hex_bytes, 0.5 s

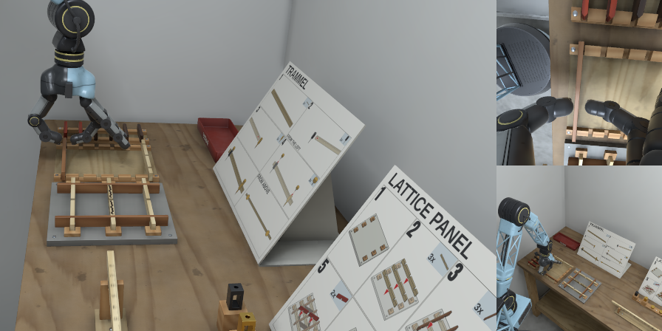R -343 533 1342, -3 100 -1, 96 3 26, 16, tips 0 -21 158, 30 123 159, 0 18 160, -30 124 157. Camera 569, 4 38 93, 99 -11 0

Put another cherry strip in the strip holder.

62C8AA7187F57EC40DE488008008008008047F3800800800800800800
